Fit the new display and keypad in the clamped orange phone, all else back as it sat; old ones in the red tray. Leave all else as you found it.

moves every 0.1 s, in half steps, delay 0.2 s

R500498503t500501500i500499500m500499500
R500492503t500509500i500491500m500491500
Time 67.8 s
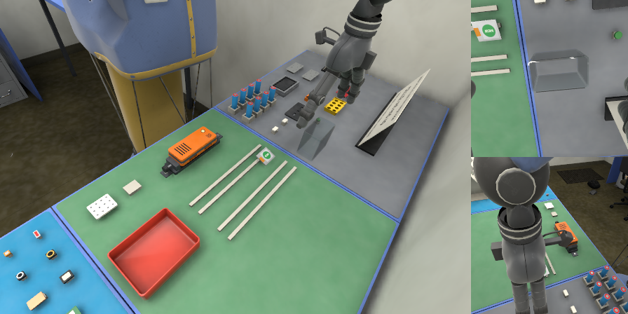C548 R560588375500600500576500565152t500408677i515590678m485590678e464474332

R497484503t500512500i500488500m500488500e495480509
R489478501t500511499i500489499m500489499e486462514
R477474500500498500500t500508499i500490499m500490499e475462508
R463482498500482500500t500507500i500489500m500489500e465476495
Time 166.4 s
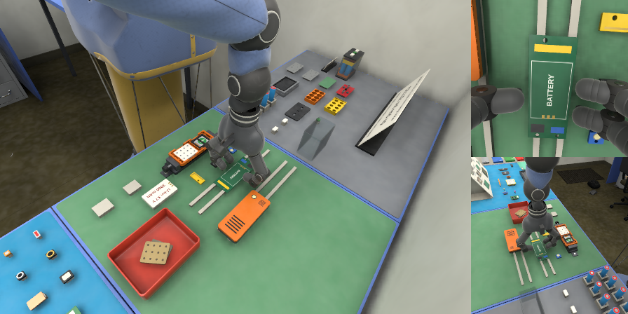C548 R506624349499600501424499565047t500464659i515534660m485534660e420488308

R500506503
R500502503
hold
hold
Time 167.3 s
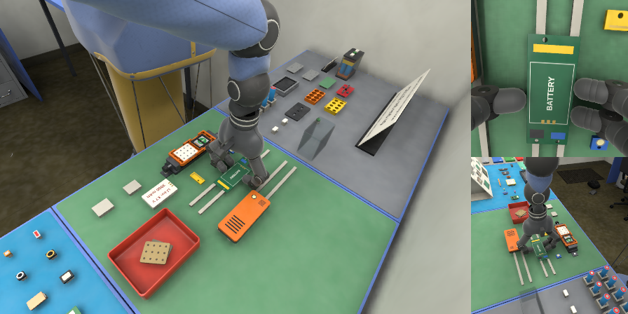C548 R507626349499600501424499565038t500470659i515531660m485531660e421490308

Rt500500498m500498499
Rm500500499
Rt500503499i500499500m500499500
hold
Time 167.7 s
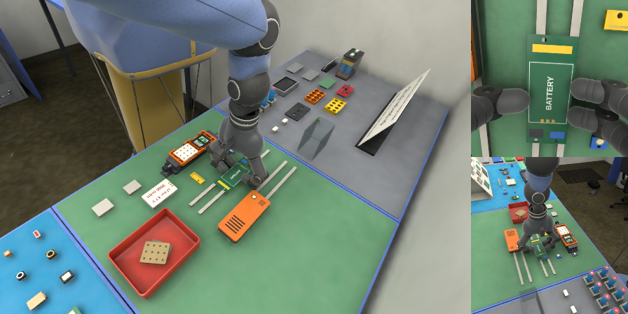C548 R507626349499600501424499565037t500470658i515529659m485529659e421490308

R500494503
R497488503
R495480506
R490474510
R473472517
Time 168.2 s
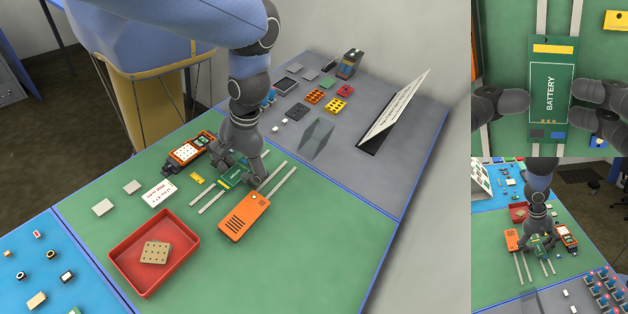C548 R506625349499600501424499565036t500471658i515529660m485529660e420489308

R453472529e462484500
R429472543e447482499
R413472553e437484498
R412474552e439488499
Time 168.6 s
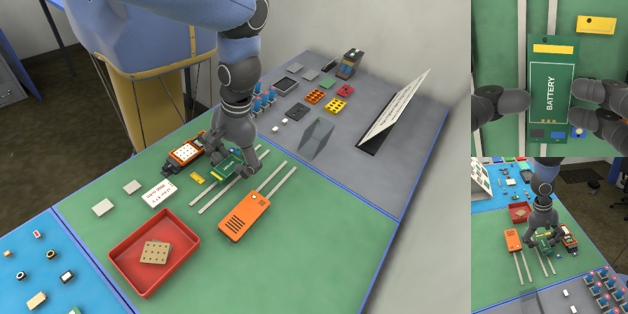C548 R496618356499600500424499565036t500471658i515529660m485529660e412484309

R421480547502502501500e444492499
R446494536
R467508522
R486516512
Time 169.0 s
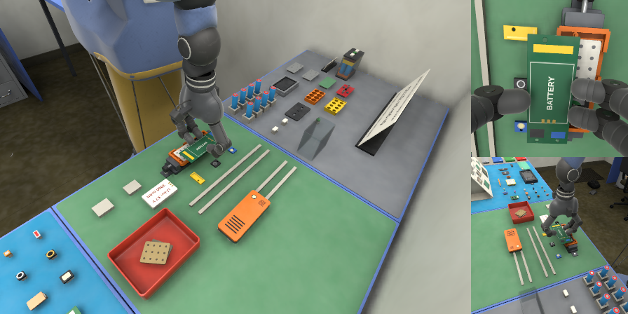C548 R481614365500600501424500565036t500471658i515529660m485529660e401482309

R496514505t500502500i500497499m500497499
hold
R500500503
hold
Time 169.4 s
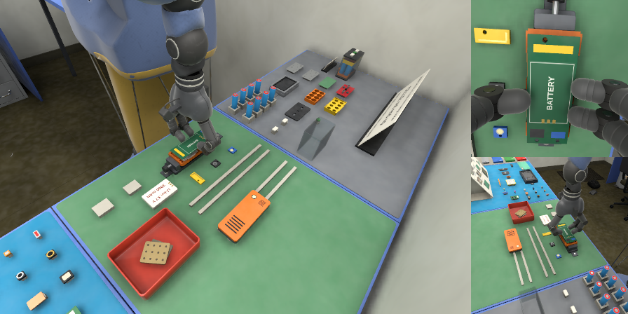C548 R478618367499600501424499565036t500470659i515529660m485529660e401484308

hold
hold
R499500502
R497500503
R497502503
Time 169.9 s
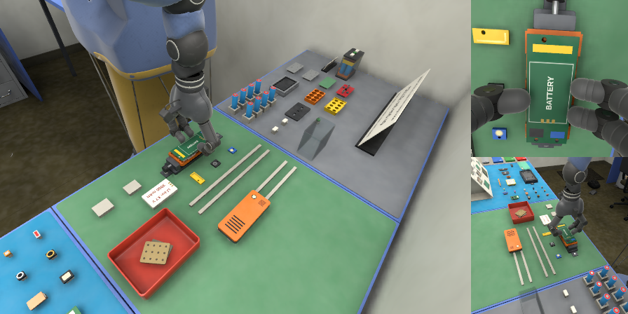C548 R478618367499600501424498565036t500470659i515529660m485529660e401484308

R500504503
R500506503
R500504503
hold
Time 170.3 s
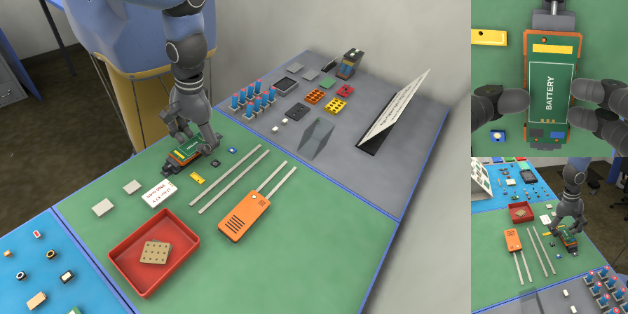C548 R477619367499600501424498565036t500470659i515529660m485529660e402485307

hold
R500500503
Rt500501499i500500499m500500499
Rt500497500i500503500m500503500
Rt500494500i500505500m500505500
Ri500506501m500506501
Rt500494501i500506501m500505501
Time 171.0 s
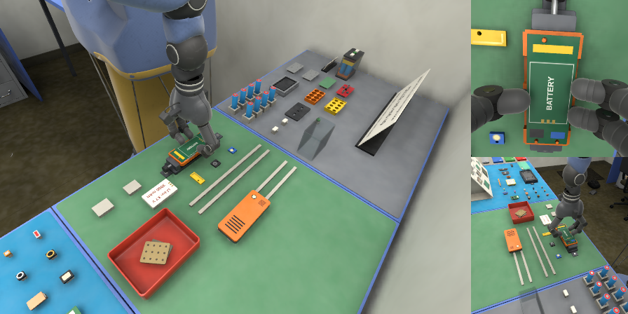C548 R477620367499600501424499565039t500468658i515530659m485530659e402486307

R500500503m500504501
R500498503t500496500i500502500m500502500
R500492503t500497501i500499500m500500499
R503484503t500499501m500499500
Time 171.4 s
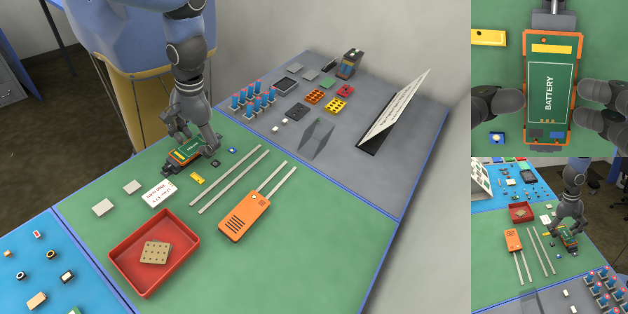C548 R477620367499600501424499565049t500464658i515536660m485535660e402486307

R512472504t500501500
R518468507500496500500t500502500e502478510
R518476507500480500500e507480511
R516488505500462500500
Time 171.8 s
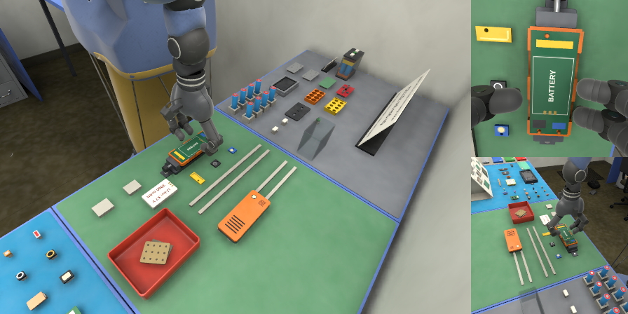C548 R479615367499600501423498564049t500463659i515534660m485535660e402482309

R519498505500452500500
R521500506499448502500
R525502507499448502500e530498504
R531502509500448500500e532498505
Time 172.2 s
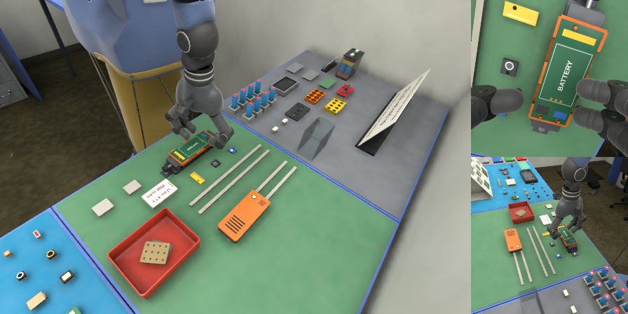C548 R484614368498600501405498530048t500464659i515534660m485534660e407481310

R531502509500448500500e530500504
R531502509500446500500e532500505
R532504508500446500500
R532504508498448499500
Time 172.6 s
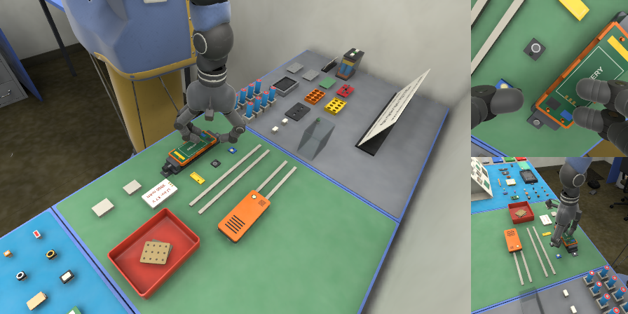C548 R491615369497600500401498490048t500464659i515534660m485534660e416479311

R529504508498448499500
R528502507500448500500e528498507
R525504507500448500500
R519504508500448500500
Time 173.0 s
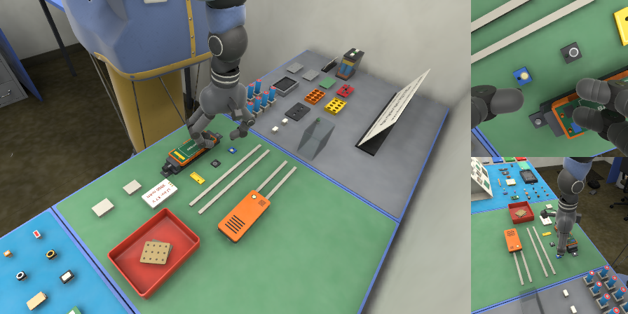C548 R498617370498600499412498452048t500464659i515534660m485534660e424479313

R518506507500452500500
R516510505498460499500
R518522507498476499500
R518532507e528522500
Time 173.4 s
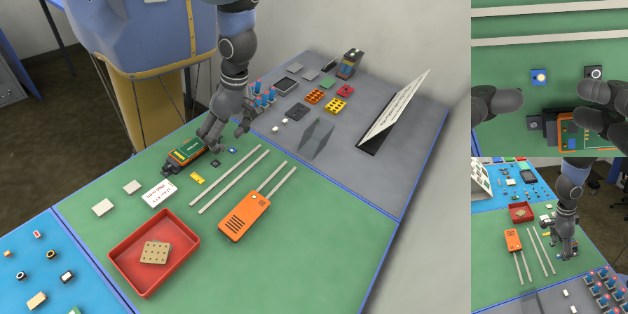C548 R501619371498600498433497426048t500464659i515534660m485534660e429480314

R513530506
R505518504500500500500
R499508502
R499500502
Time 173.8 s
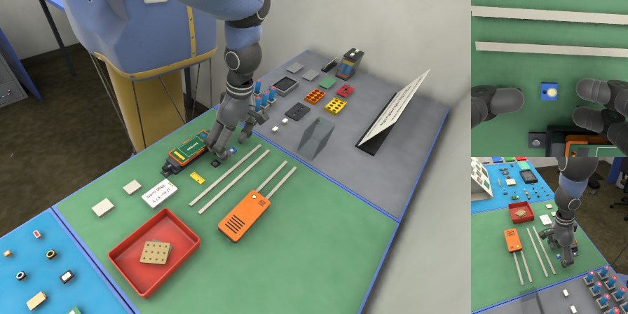C548 R504625371498600498434497425048t500464659i515534660m485534660e434483314

hold
hold
R502504501t500504500i500496500m500496500
R503508503t500512500i500488500m500488500
Rt500511500i500488500m500488500
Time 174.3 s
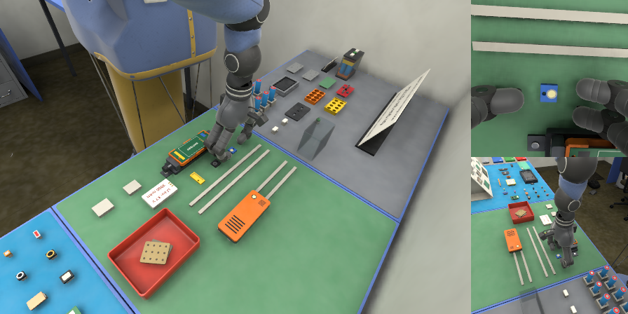C548 R504626371498600498434498425047t500465659i515534660m485534660e434484313

R500500503t500505500i500495500m500495500
Rt500502500i500496500m500496500
hold
Rt500502500
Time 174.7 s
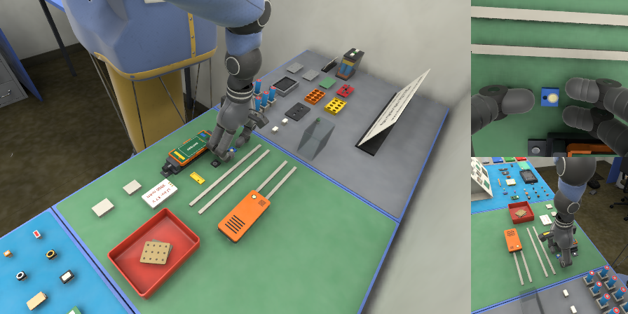C548 R504627371498600498434498425027t500474659i515524660m485524660e435485313

Rt500499500
Rt500502499i500497499m500497499
Rt500504500i500495500m500495500
Rt500505500i500495500m500495500
R499498504t500504500i500495500m500495500
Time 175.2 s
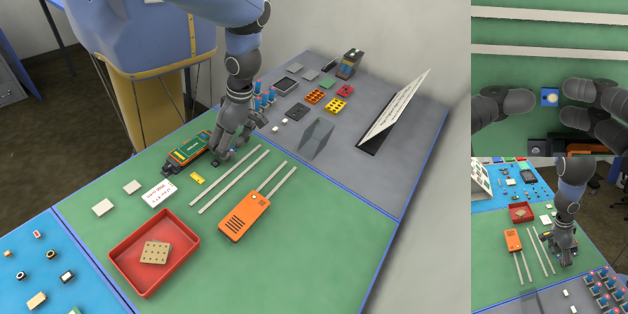C548 R504627371498600498434498425019t500477659i515519660m485519660e435485313

Rt500504500i500495500m500495500
Rt500504500i500495500m500495500
Rt500504500i500495500m500495500
Rt500501499i500498499m500499499
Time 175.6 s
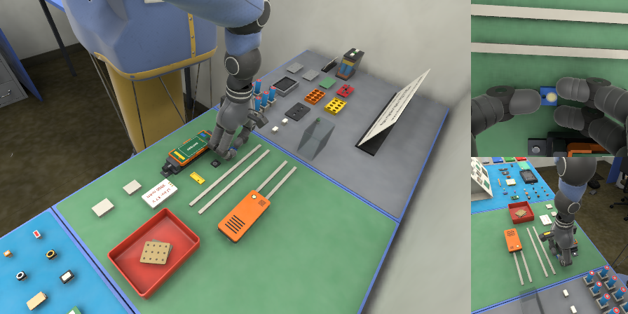C548 R504627371498600498434498425011t500481659i515514661m485514661e435485313

Rt500506496i500495497m500495497
Rt500510493i500492494m500492494
Rt500512493i500491495m500491495
Rt500513493i500489495m500489495
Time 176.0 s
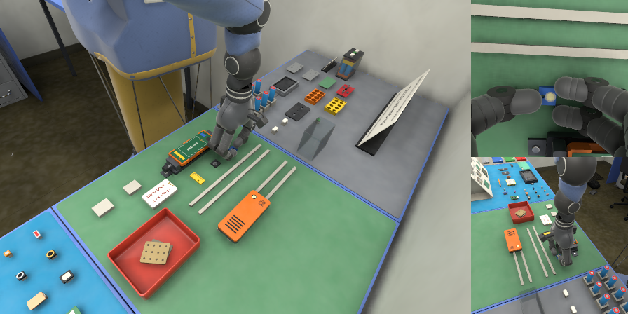C548 R504627371498600498434498425010t500481659i515514660m485514660e435485313

hold
hold
Ri500489494m500489494
hold
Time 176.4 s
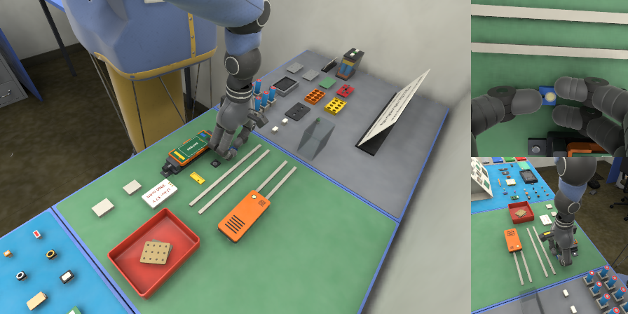C548 R504627371498600498434498425010t500481659i515514661m485514661e435485313

R499494502
R499486502
R497476503
R493468505
R480454509
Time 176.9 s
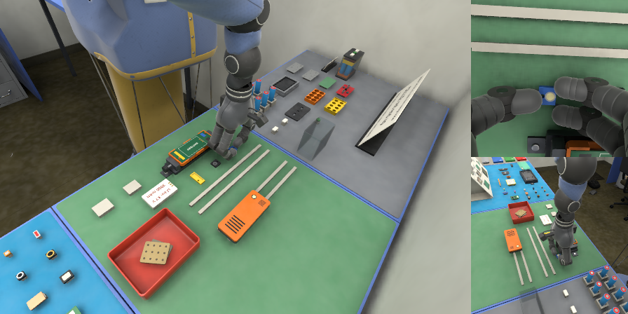C548 R504625371498600498434498425010t500481659i515514661m485514661e433483314

R459444516e452462505
R432454524502498501500e437468498
R415472532503498500500e431484490
R430494526e449504487
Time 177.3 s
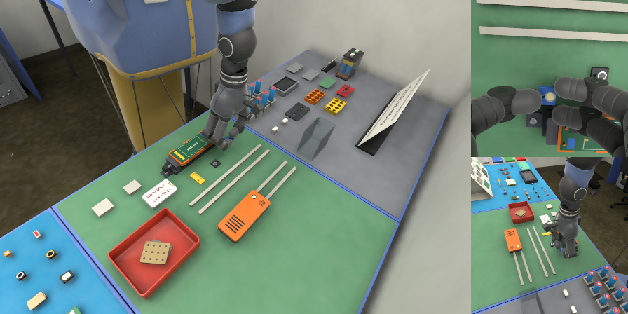C548 R494614374499600498435498424010t500481659i515514661m485514661e424476315

R456510516e473514489
R481518508e492516491
R493516505
R499508504
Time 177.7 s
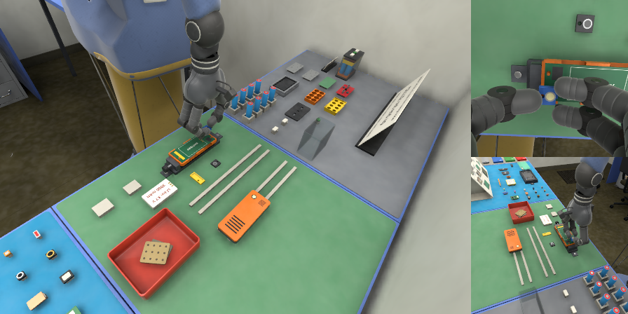C548 R484615378499600499435499424010t500481659i515514661m485514661e418477313

hold
R500498503
hold
hold
R499500502501498498500
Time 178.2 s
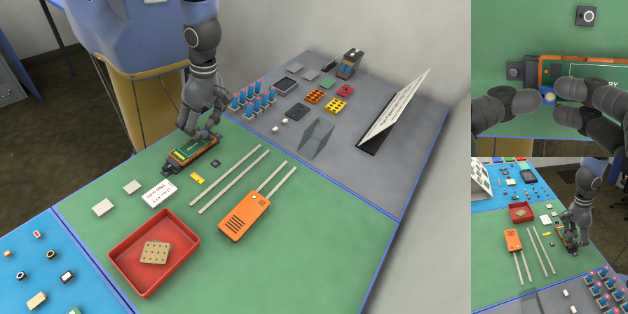C548 R483617378499600499435499424010t500481659i515514661m485514661e418478313

R497502500
R496502499500500497500
R500504500
R500506503
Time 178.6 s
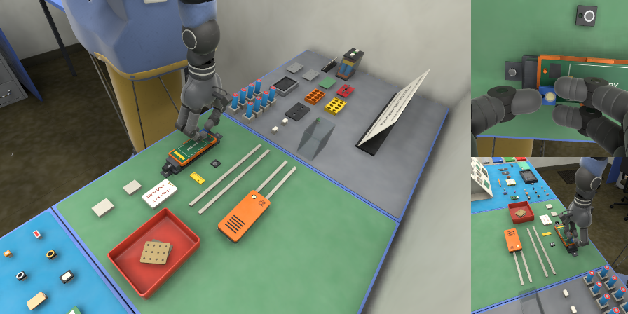C548 R483618378500600500435500424010t500481659i515514661m485514661e417479312

R500508503
R500508503
R500512503
R500516503
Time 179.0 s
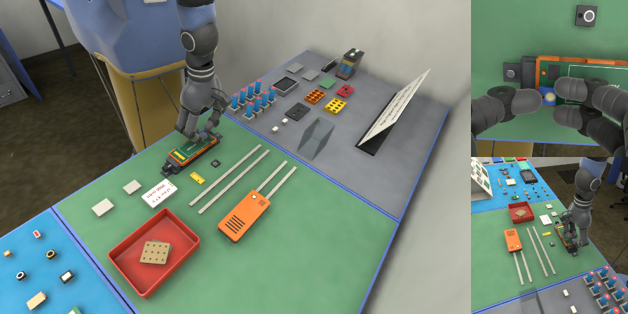C548 R483619378501600500435500424010t500481659i515514661m485514660e417480311

R500520503
hold
hold
R499512502
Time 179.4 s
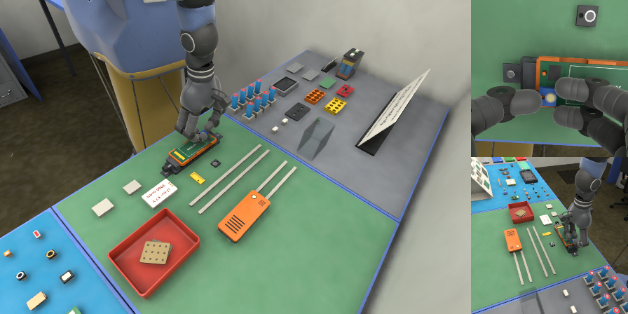C548 R483619378501600500435500424011t500481658i515514660m485514660e417481311

R499508502
R499502502
R499500502
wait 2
R500500503t500507497i500494497m500494497
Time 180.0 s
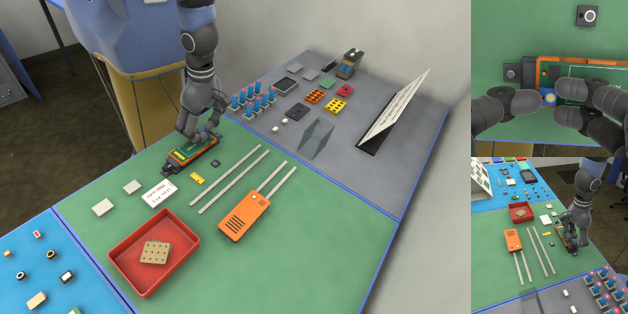C548 R483619378501600500435500424010t500481658i515514661m485514661e417480311

Rt500501500i500499500m500499500
Rt500498500i500501500m500501500
Rt500497500i500503500m500503500
R500498503t500495500i500505500m500505500
Rt500493500i500509500m500509500
R500490503t500496500
R500484500
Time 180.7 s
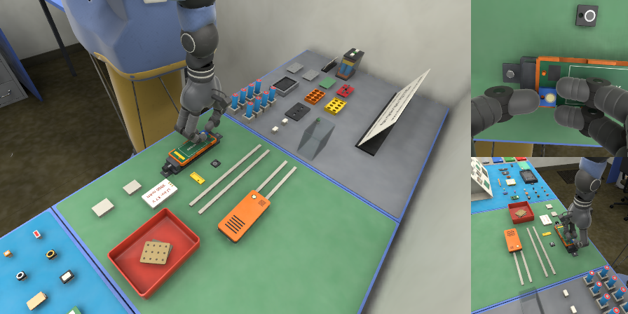C548 R483619378500600500435500424020t500476658i515519661m485519661e417480311

R504474495e479482504
R510470485
R524478458499500502500
R537496435497500503500
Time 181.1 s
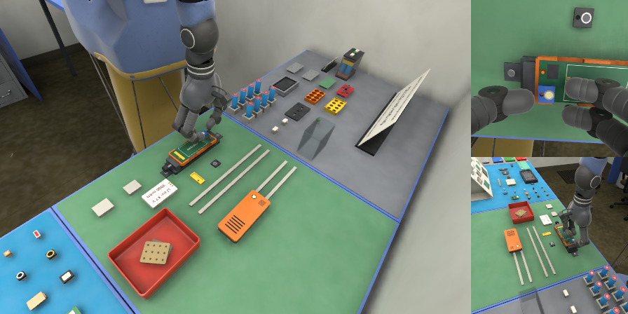C548 R483615377501600500435500424027t500474658i515524661m485524661e414477312

R541520427497500503500e502520491
R534538435497500503500e513528490
R521544461e514532488
R510540485e513532490
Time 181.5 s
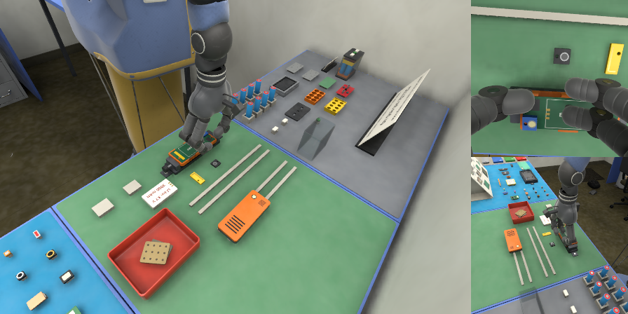C548 R491617362498600499435498424027t500474658i515524661m485524661e414480311

R503528497
R500518503
hold
R500500503
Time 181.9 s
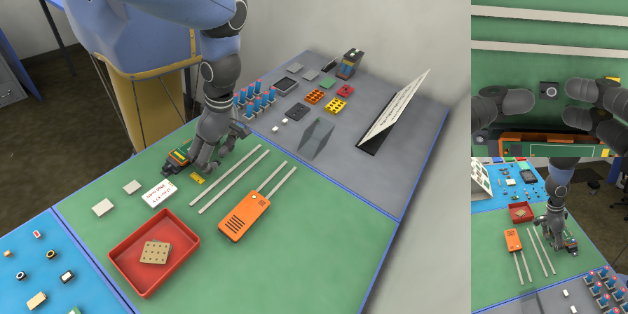C548 R493625358498600499435498424027t500474658i515524661m485524661e416485309

hold
hold
R500504503497502500500
R500508503497504500500
R500506503
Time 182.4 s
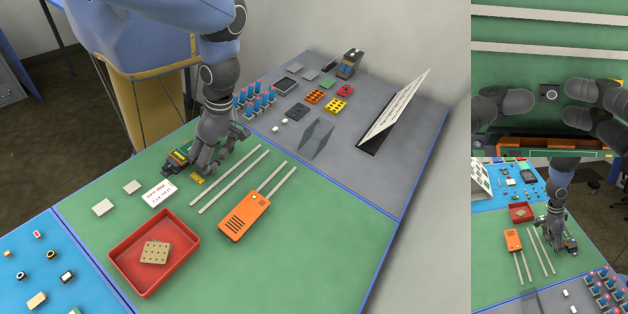C548 R493626358498600498435497424027t500474658i515524661m485524661e417485309

hold
hold
hold
Rt500509500i500494499m500494499
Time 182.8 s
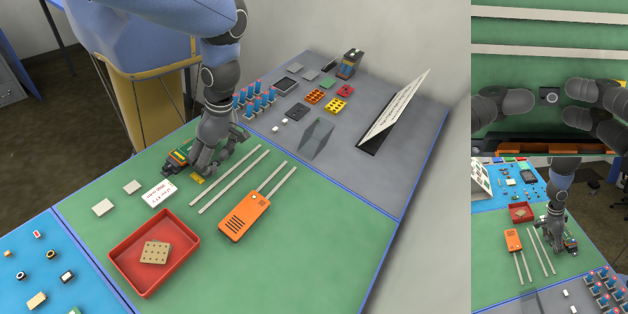C548 R493627358498600497434497425027t500474658i515524661m485524661e418486309

Rt500511500
Rt500505500
Rt500502500i500495500m500495500
Rt500498499i500499499m500499499
Rt500504497i500496498m500496498
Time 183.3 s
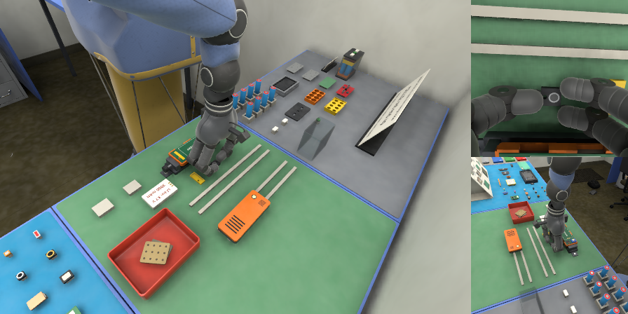C548 R493627358498600497434497425014t500482659i515518660m485518660e418486309

Rt500509494i500493496m500494496
Rt500510494i500492496m500493496
Rt500512494i500491496m500491496
hold
Ri500490496
